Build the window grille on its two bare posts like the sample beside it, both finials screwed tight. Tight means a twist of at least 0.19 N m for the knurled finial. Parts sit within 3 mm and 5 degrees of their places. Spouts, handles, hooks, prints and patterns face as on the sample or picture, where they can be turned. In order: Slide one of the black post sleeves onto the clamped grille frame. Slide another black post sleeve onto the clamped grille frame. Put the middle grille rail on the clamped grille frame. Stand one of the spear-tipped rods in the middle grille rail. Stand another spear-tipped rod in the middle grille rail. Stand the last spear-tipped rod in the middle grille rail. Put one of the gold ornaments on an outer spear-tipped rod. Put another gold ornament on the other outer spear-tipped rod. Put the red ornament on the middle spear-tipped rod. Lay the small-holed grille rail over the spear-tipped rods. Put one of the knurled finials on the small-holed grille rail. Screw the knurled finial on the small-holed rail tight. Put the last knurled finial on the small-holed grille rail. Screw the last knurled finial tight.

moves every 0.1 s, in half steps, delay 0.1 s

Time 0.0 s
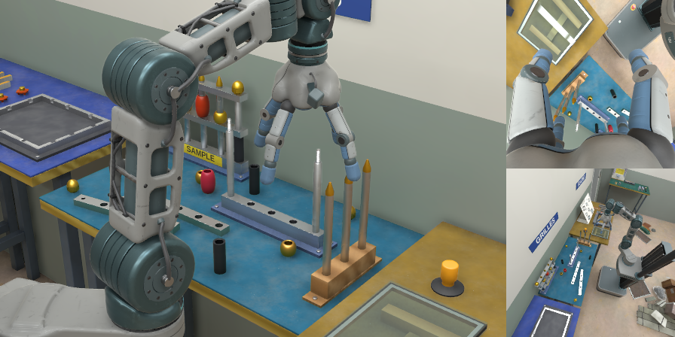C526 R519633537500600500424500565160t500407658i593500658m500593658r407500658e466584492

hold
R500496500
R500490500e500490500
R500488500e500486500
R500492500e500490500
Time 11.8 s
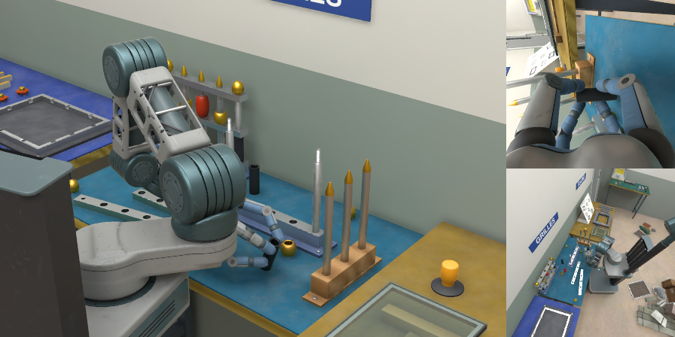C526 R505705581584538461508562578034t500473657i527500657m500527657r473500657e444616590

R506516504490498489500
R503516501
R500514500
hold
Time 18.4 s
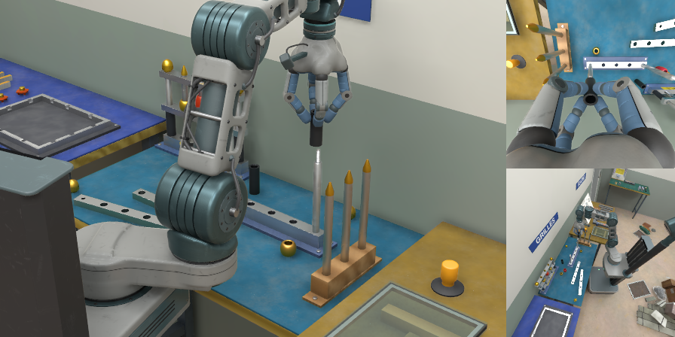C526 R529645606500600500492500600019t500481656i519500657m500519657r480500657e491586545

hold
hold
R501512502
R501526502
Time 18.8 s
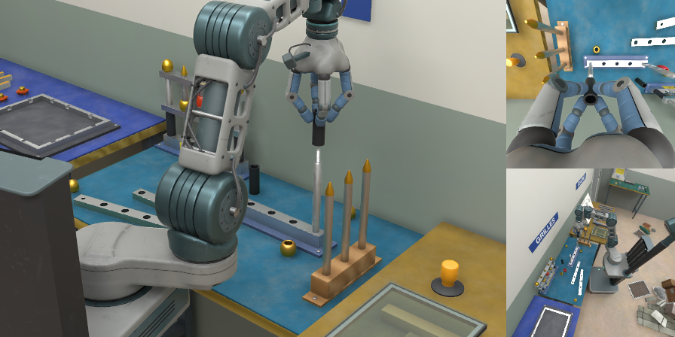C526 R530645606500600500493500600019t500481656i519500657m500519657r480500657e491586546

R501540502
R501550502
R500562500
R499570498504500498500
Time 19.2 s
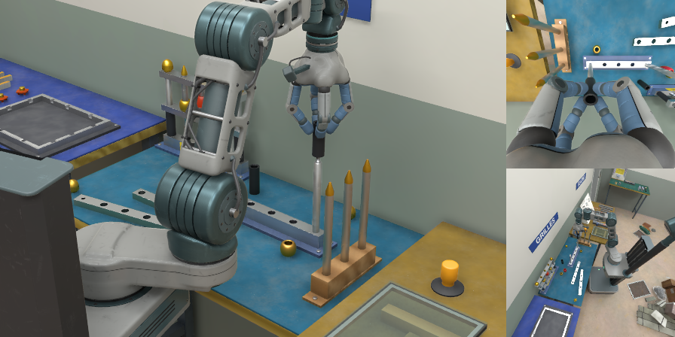C526 R530653607500600500492500600019t500481656i519500657m500519657r480500657e492586546

R497572499506500495500
R498570496512500492500
R496562497520500486500
R496552497525500479500
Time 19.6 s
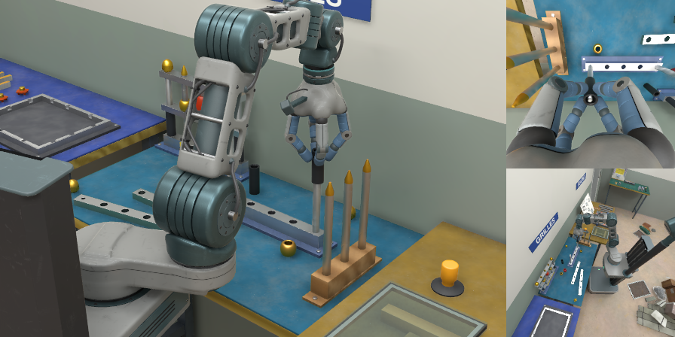C526 R530668607503600504492497600019t500481656i519500657m500519657r480500657e491587544

R496546496526500476500
R496546497529500477500
R496548497529500477500t500504499i492500496m499489495r512500494
R497548499527500478500i492500497m499489495
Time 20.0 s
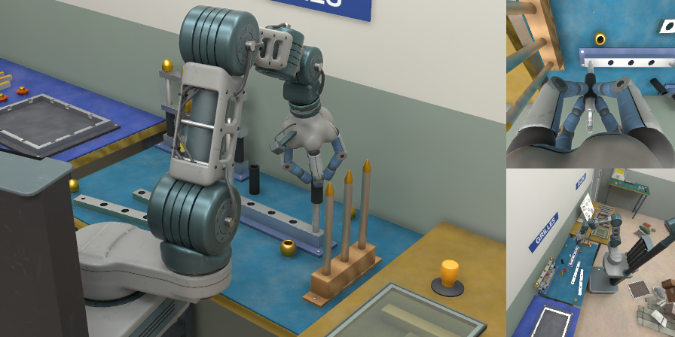C526 R530679606519596522491480598020t500481656i518500656m500520657r480500658e486585536

R499552498522500482500m499488494
R500554500518498487500t500505499i491500497m499486493r515500493
R500550500511498490500t500504499i493500498m499487494r514500494
R501544502t500505498i491500497m499485493r516500492e504518518
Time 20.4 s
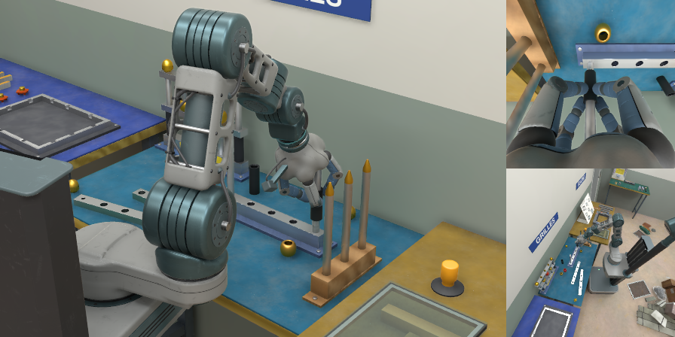C526 R529689606530588536487466593021t500481656i518500656m500521658r479500658e484585534

R501534502t500506498i490500496m498484492r518500491e505518515
R501522502t500507497i489501495m498482490r519501489e507508514
Rm498482490r520501489e504500509
Ri490501496m498482490r518501490
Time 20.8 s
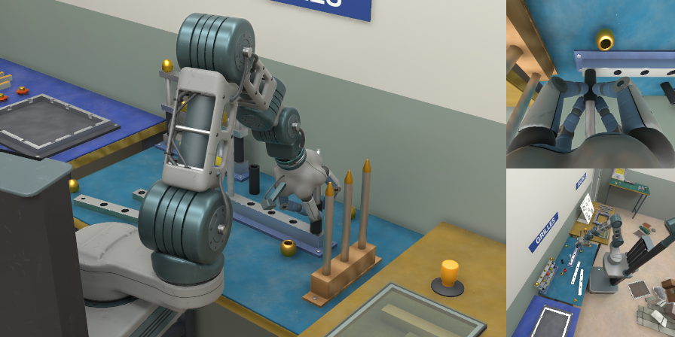C526 R529696606532587538486465593021t500482656i517500655m500521658r478500658e485588537

Ri490501496m498482490r518501490
Rt500506498i490501497m498483491r519501490
Rt500504499i493501498m498487494r514501493
Rt500502500i497500499m499495498r505500498
Rt500499500i501500500m500501500r499500500
R502504504t500497500i503500500m500503500r497500500
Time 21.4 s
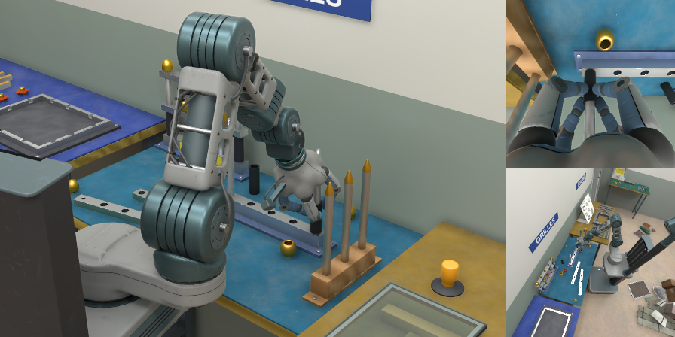C526 R529696606532587538486465593022t500481656i518500656m500522658r477500659e485588537

R501502502t500495500i505500500m500505499r496500499
R496488493t500486501i515500501m500512499r488500499
R490472485t500485501m500510499r490500499
R481456476499500503500t500492501m500506500r494500500
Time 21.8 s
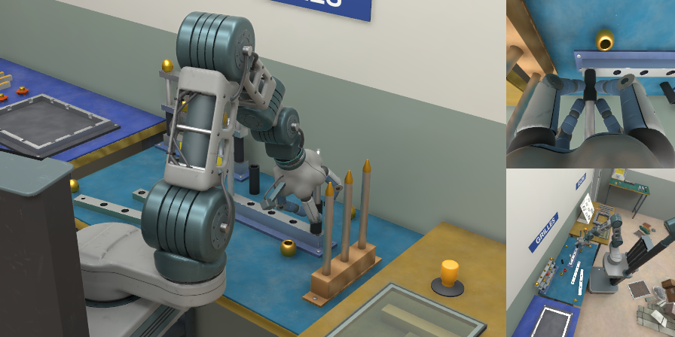C526 R529695605532587538486465593040t500471657i527500656m500530658r469500658e485587536

R474448470494500505500t500500501i501500501m500498500r503500499
R468442467489500510500t500506499i493500499m500491498r510500497
R467438470486500512500t500503500i498500501m500498500r503500500
R472426485487500511500t500503499i497500499m500495499r505500499
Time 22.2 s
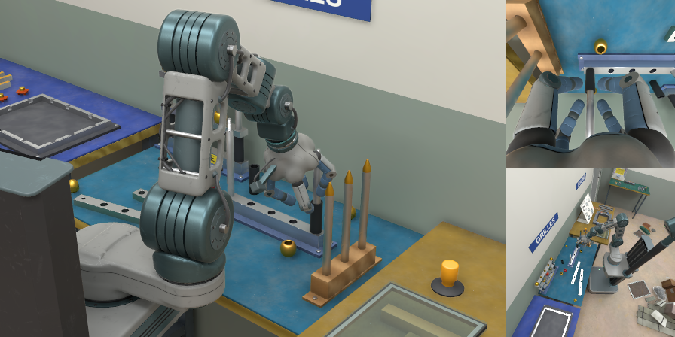C526 R523683598528590534487469594040t500469657i529500656m500528657r472500656e480583525

R480414501492500506500t500500501i502500501m500503501r497500501
R487408518496500504500
R490410534
R495434552m500501500
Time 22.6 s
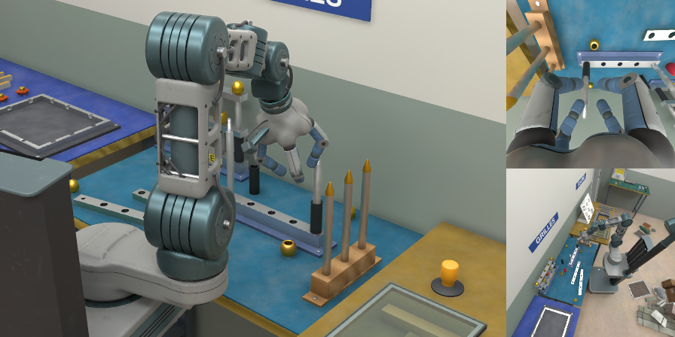C526 R519665599524593529488473596041t500470658i530500657m500530657r470500657e476582518

R495464570498502501500
R496500582496506504500
R497526593496510509500
R497544597495516512500
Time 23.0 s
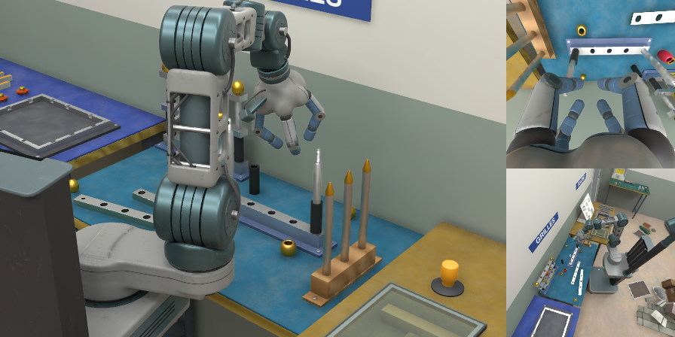C526 R517660614522594527492475596041t500470658i530500657m500530657r470500657e479582528

R497548597494520514500e529532615
R495550598492522515500
R491550594492524515500
R484550597492524515500
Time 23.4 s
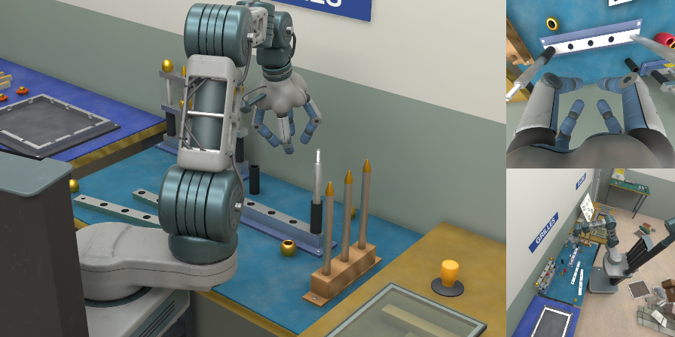C526 R516670635515597518509481598041t500470658i530500657m500530657r470500657e485588553

R476550595491524513500
R467550586491524513500
R455552580491524513500
R446552572490522512500
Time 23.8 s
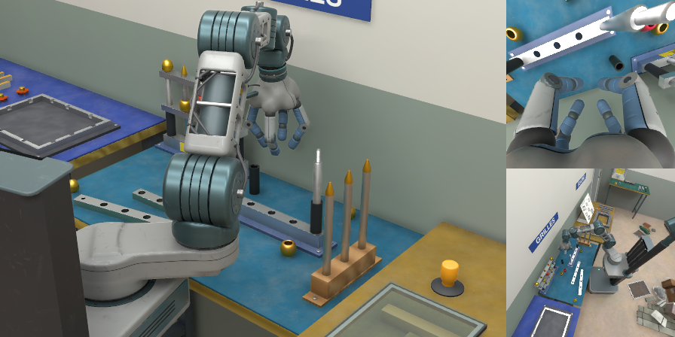C526 R510681654507599508528490595041t500470658i530500657m500530657r469500657e488598578

R442550563491520509500
R446544549493516508500
R458536532494510505500
R477522516497506504500
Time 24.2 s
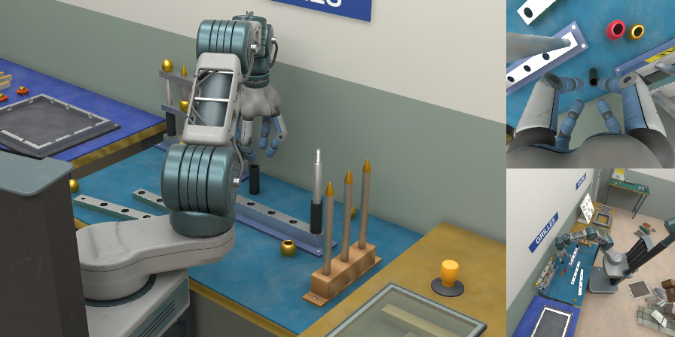C526 R499692666501600500542499591041t500470658i530500657m500530657r469500657e486607596

hold
hold
hold
R502518499
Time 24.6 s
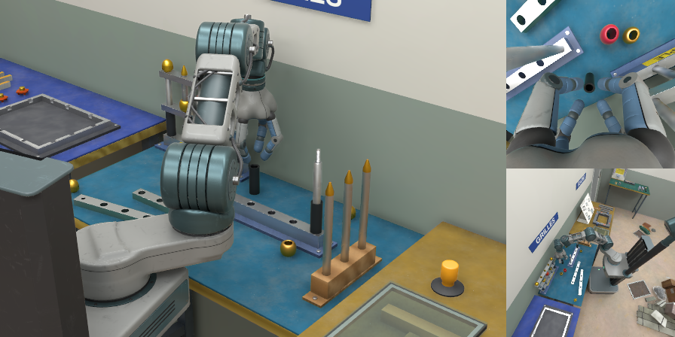C526 R497693667500600500543500590041t500470658i530500657m500530657r469500657e485609599

R505536497
R507544496502500499500e505518502
R505542497t500506500i495500500m500495500r504500500e504518500
R501532497e503516501
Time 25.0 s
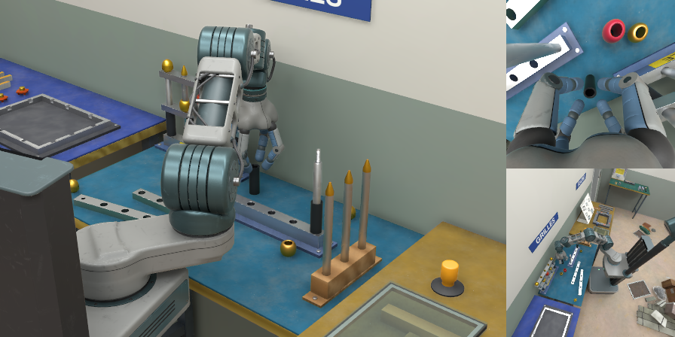C526 R498701666500600500543500590041t500470658i530500657m500530657r470500657e486611599

R500522500t500506500i495500500r504500500
R500512500t500506500i495500500m500495500r504500500
Rt500506500i495500500m500495500r504500500
R500500500t500506500i495500500m500495500r504500500
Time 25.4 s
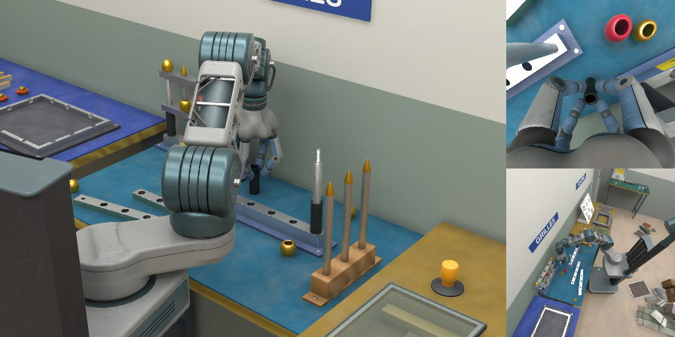C526 R498705666500600501543500590027t500478658i524500657m500524657r475500657e486614600

Rt500506500i495500500m500495500r504500500
Rt500500499i495500500m500500499r504500500
Ri499500500m500500499r504500500
Rt500503499i498500499m500497499r501500500
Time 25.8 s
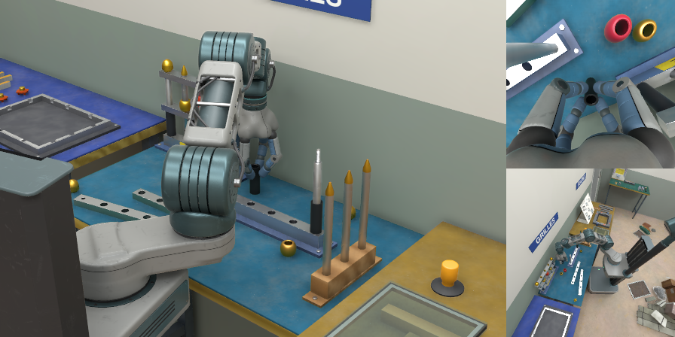C526 R498705666500600501543499590023t500481658i520500658m500523658r479500658e486614600

Rt500508498i492500496m500491497r506500497
R500494500t500510496i487500494m500486494r511500494
R499468498
R498438496500498500500i489500495r510500495
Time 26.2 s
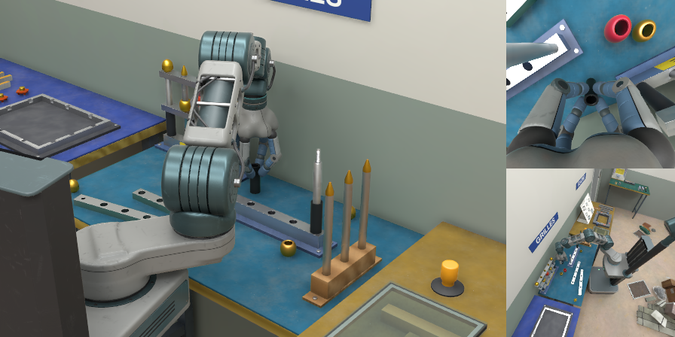C526 R498704666500600500543500590020t500483658i519500657m500522658r480500657e486614600

R497412495500496500500
R496398491500494500500t500509496i488500494m500486494
R492392488498492501500
R490390485498488501500t500510496i487500494m500484493r511500495
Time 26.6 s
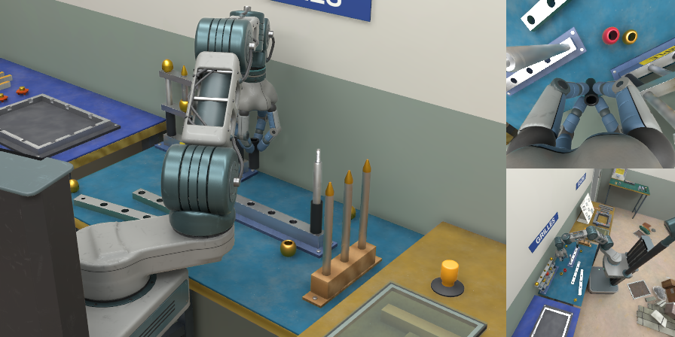C526 R497684665500600501540499592020t500483657i519500657m500522658r480500657e485606595

R485394479500482500500t500511495i486500493m500483492r513500494
R479396468499476498500i485500493m500482492e487470464
R475398459497472499500
R471404456498468501500i485501493
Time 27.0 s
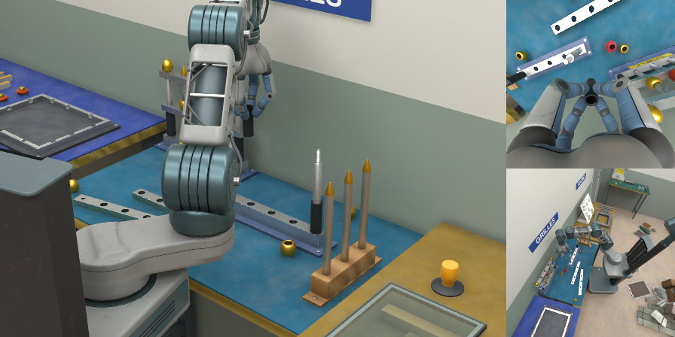C526 R493662659500600501526499596019t500483658i518500657m500522658r480500657e483598588

R470416453498466501500i485501493r514501494
R469430451498464501500
R472460453498468501500
R475488463498472501500
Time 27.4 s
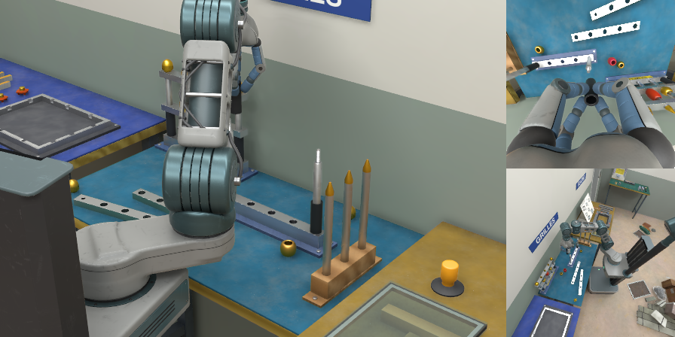C526 R487645649500600501502499600019t500483658i518500657m500522658r480500657e481591579

R486502480498484501500t500510495i488501494m500485493r511501495
R496502493t500508496i490501495m500487494r509501496
Ri490501495r509501496
Ri490501495m500486494r509501496
